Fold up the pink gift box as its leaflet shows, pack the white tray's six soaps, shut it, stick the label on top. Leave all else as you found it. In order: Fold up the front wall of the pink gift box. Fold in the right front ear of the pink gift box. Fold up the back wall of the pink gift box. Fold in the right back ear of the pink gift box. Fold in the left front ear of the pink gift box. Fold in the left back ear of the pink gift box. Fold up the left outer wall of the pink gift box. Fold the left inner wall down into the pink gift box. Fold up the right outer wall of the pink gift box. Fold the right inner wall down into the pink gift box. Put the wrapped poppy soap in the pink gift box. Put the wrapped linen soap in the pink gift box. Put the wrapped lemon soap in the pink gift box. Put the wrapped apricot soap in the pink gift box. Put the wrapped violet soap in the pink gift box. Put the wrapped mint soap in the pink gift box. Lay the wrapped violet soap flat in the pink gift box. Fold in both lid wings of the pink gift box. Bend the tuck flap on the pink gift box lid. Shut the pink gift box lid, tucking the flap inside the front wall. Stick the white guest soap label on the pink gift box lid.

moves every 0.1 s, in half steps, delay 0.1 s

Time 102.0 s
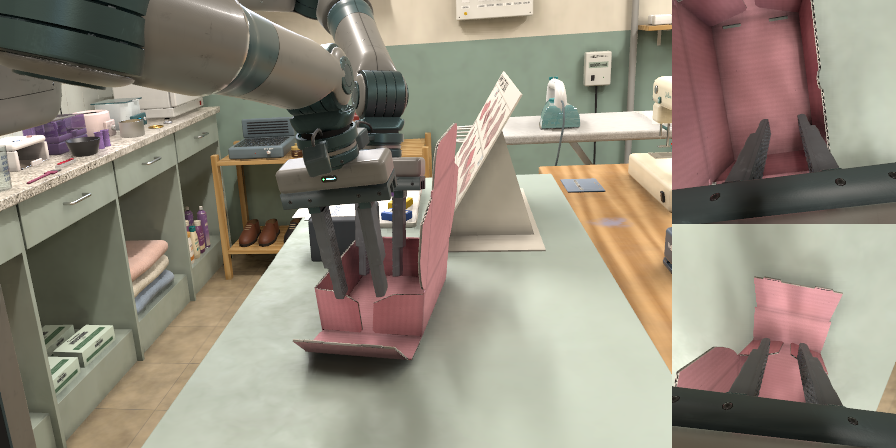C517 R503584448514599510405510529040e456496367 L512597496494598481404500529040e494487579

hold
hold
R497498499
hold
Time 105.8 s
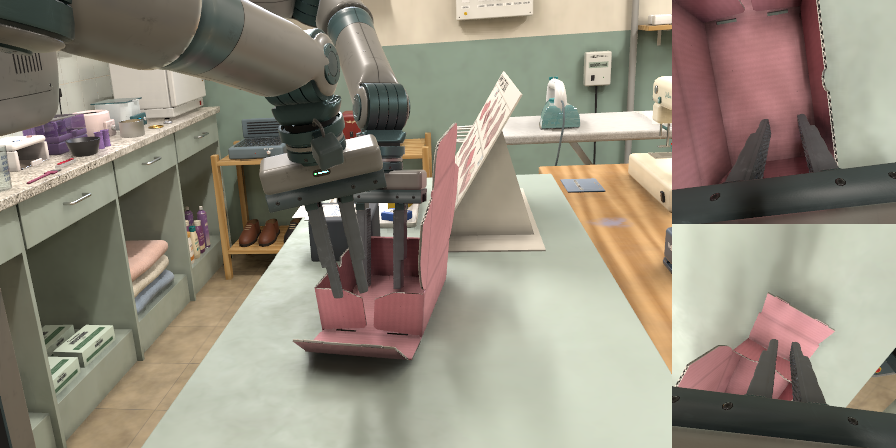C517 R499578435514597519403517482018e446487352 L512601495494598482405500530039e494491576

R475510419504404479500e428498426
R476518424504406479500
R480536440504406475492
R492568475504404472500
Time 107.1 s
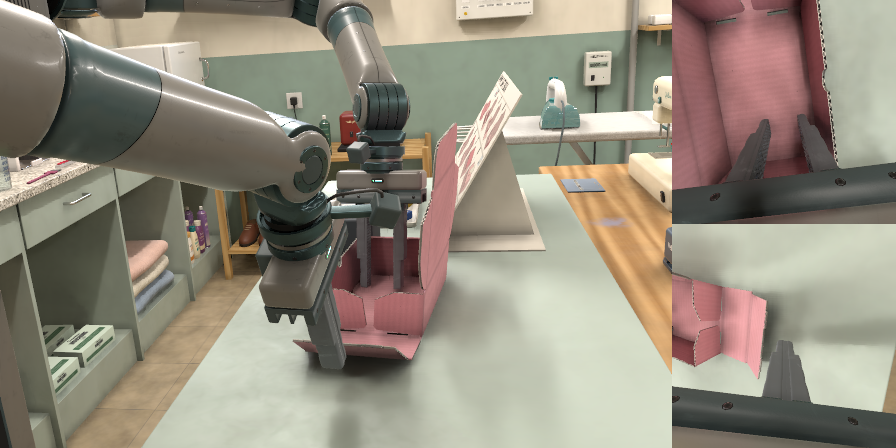C517 R494592420511593536473538412000e433496340 L512601495494598482405500530039e494491576

hold
hold
hold
R508510521502500499500
R516520542505500497500
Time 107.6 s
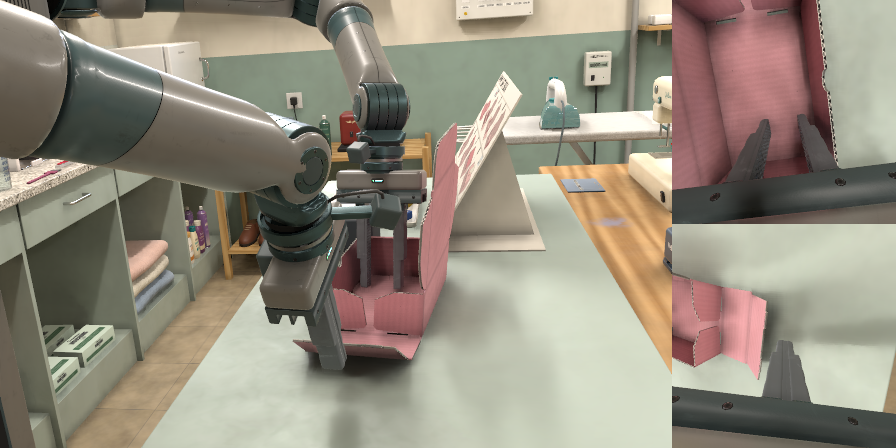C517 R495593421511592537473538412000e433496340 L512601495494598482405500530039e494491576

R519518559511500496500
R521508562513500495500e522520524
R519500559516500495500
R517500555516500495500
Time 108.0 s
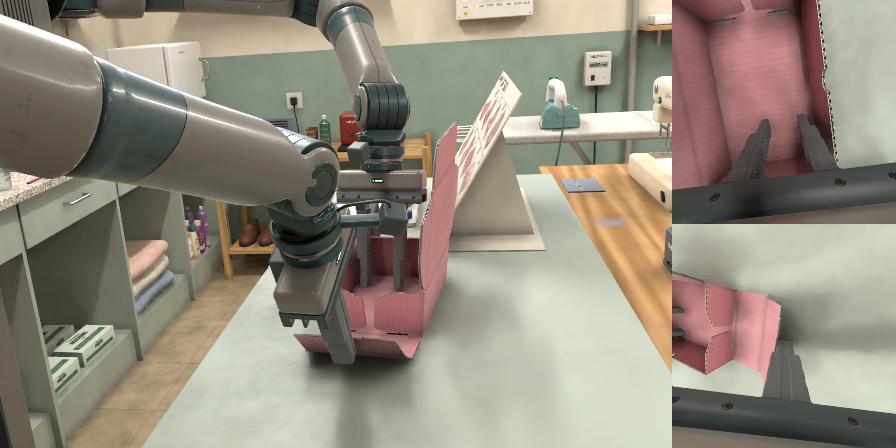C517 R497595430513590542474544414000e436500344 L512601495494598482405500530039e494491576

R513512541516502495500
R510520532513502495500
R506512522508502493500
R506496522502504492500 L496524500
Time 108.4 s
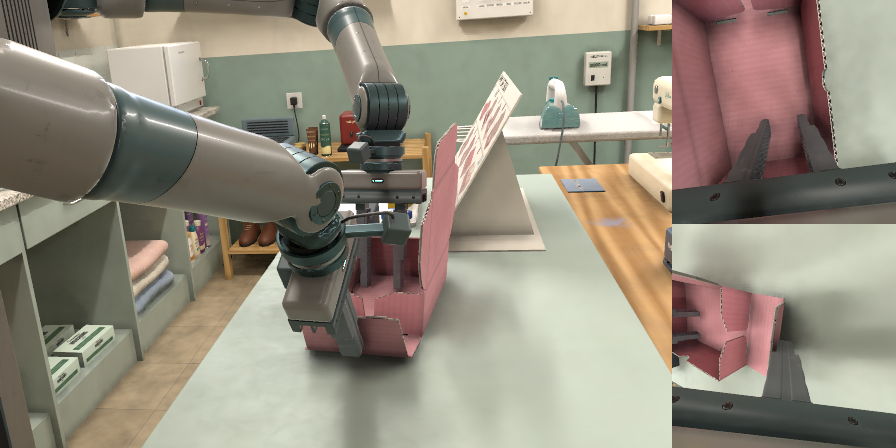C517 R500597437516585549474552418000e437505346 L512601495494598483405500530039e494491576

R506480522499504491500
R507468524500504493514
R506464526499504494509
R507468528499504494511
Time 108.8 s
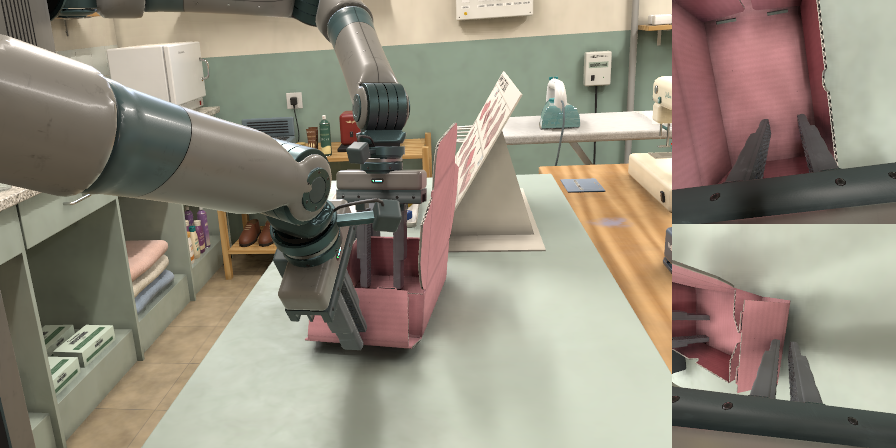C517 R501593439521585549475553419013e437504346 L512601495494598483405500530039e494491576

R508472530499504494500
R509476534499502494510
R512478539504502495500
R513482546510500497500
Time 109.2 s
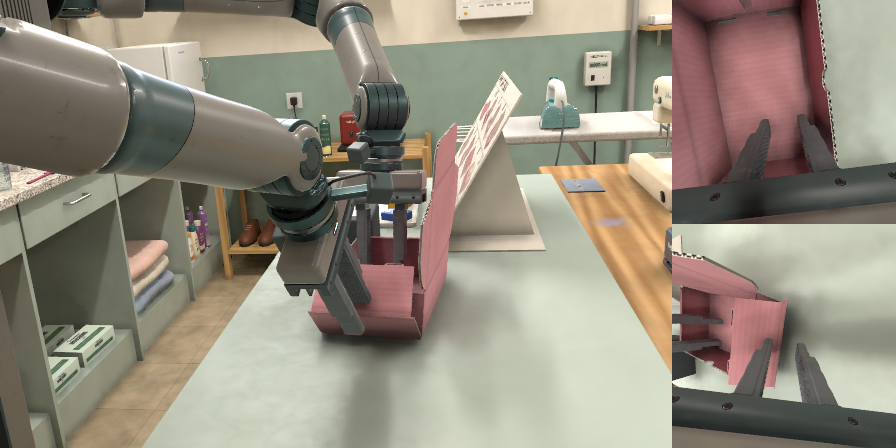C517 R502589445526584547475553419034e439502347 L512601495494598482405500530039e494491576

R514488550514500496500
R515494552513500495500e514516520
R513498546510500497500
R512500539506500499505
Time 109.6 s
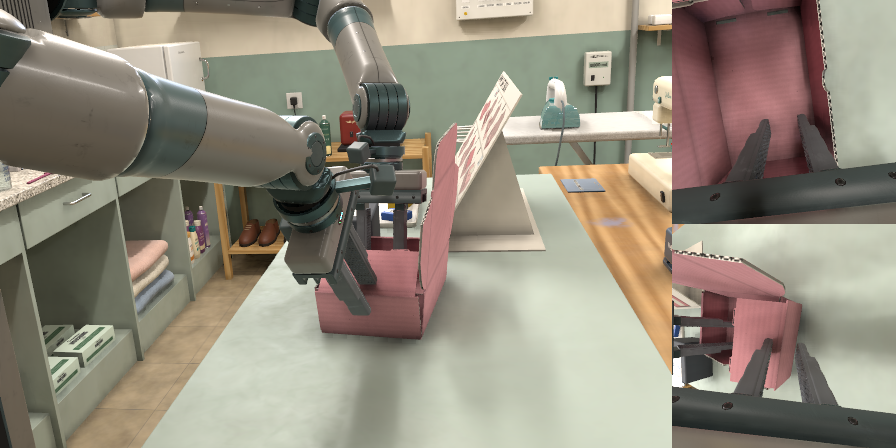C517 R505586453528580553476560423034e441504350 L512601495494598482405500530039e494491576

R510504536504500500500
R511508533500500500517
R516514523482500506500
R521516511462500511494
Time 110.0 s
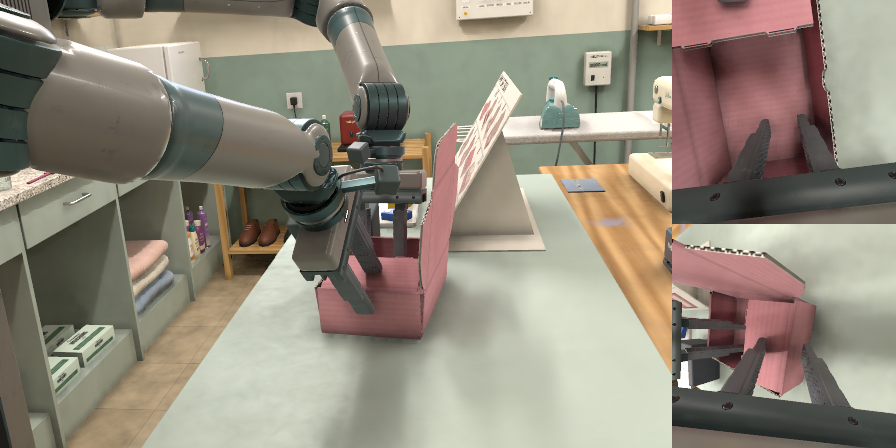C517 R507588459527580553476559423051e446506356 L512601495494598482405500530039e494491576

R523516503445500517500
R523522496435500520495
R519530493431500520500
R521540492432500519496
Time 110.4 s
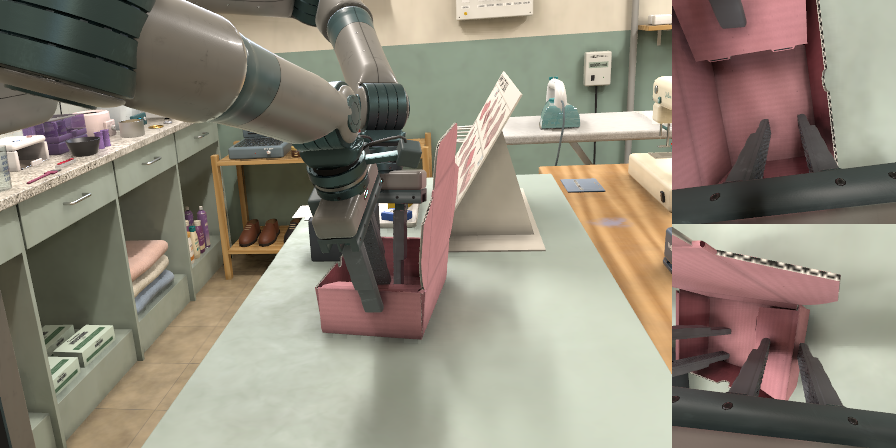C517 R509590459518595527472531409040e456499368 L512601495495598482404500530039e494491576

R513548490439500518500
R506550490450500514500
R500536493467500508500
R498518492 L496524500500500500500
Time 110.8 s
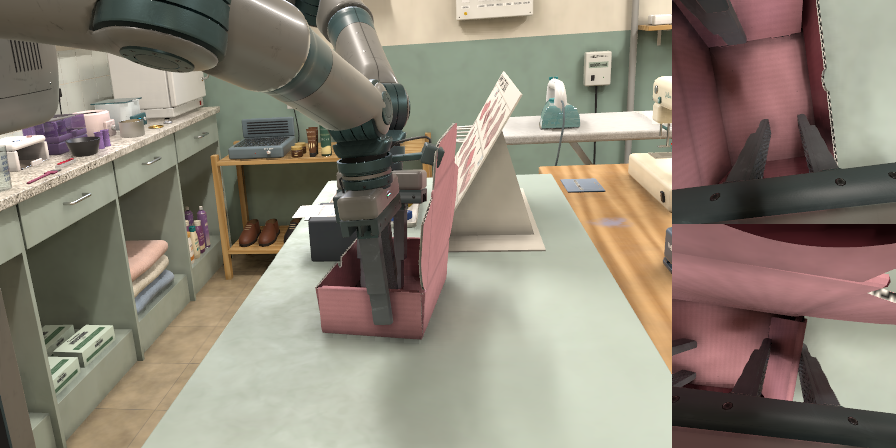C517 R511598458507599491471493405037e468496397 L512601495494598482404500530039e494491576

R498506492497500499497
R497502490502500499490
R496498489505500497490
R497498490508500498490
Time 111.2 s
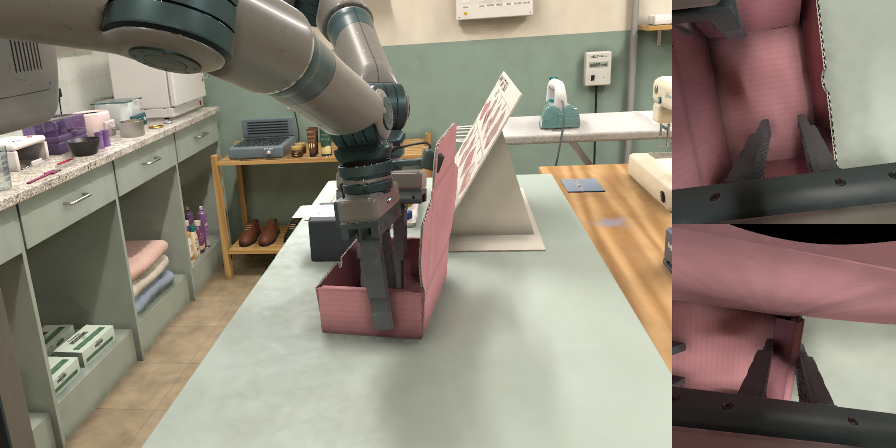C517 R511599457508599490471493405027e468496397 L512601495495598482404500530039e494491576

R497496490510500497490e492494467
R496496493508500498490
R497496495503500498491
R499498498500500500494
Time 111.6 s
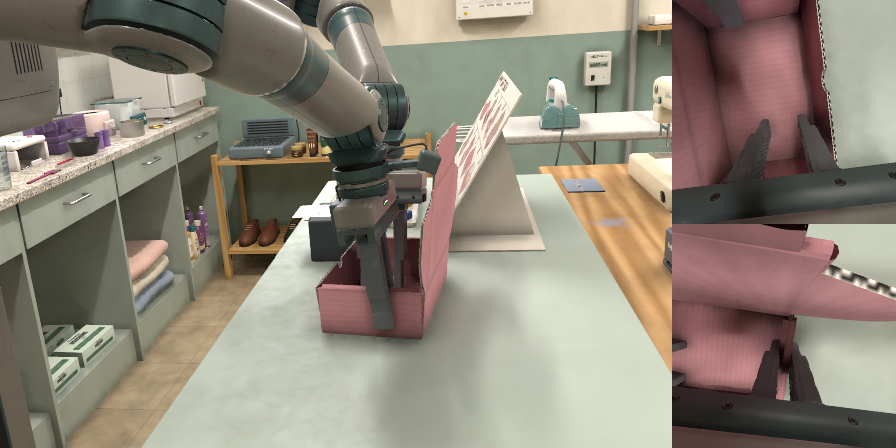C517 R511598455510599497470500404009e467495390 L512601495495598483404500530039e494491576

R499498503500500500495
hold
hold
hold
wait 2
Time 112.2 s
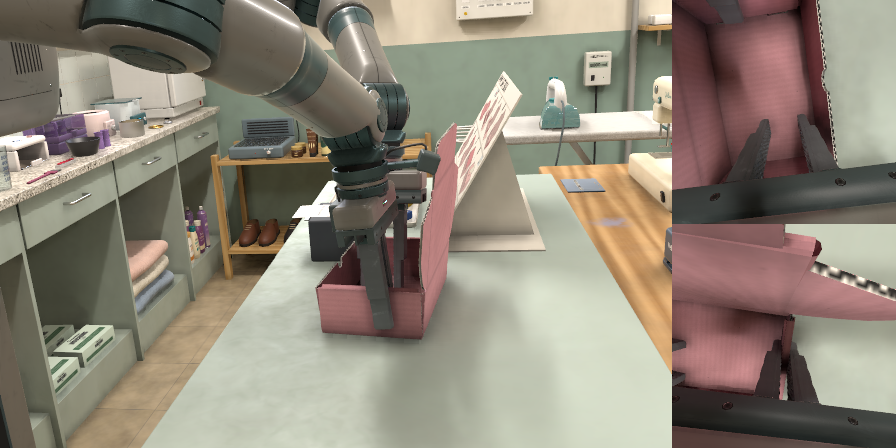C517 R511598455510599497470500404009e467495390 L512601495495598482404500530039e494491576

hold
R501508502 L491468493495494499503e497480511
R503516501500500500500 L484414484486486497484e488454538
R502518499 L470374457467466492500e470460574
L455370436452446489482e451508601
R496518498 L449406410439436492500e449564586
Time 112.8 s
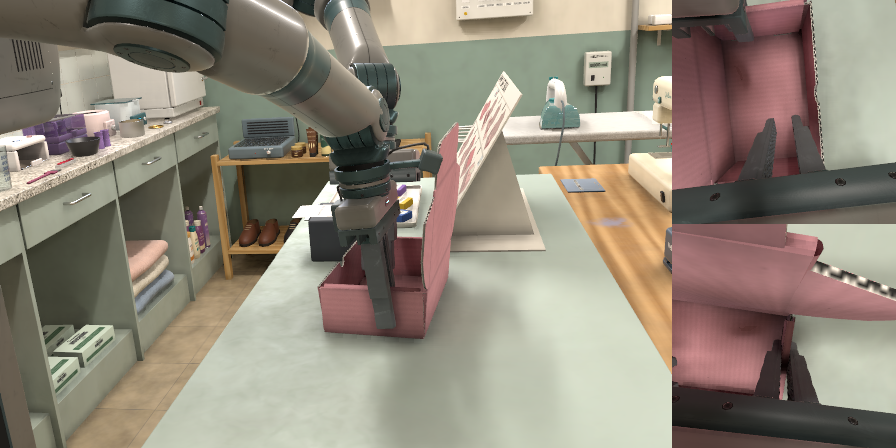C517 R511598455510599497470500404009e467495391 L510590492499597475402504521023e492485582

L449442391435436497500e455604557
L455472373436442501491
L459498357438450505500
L469518370449464505500
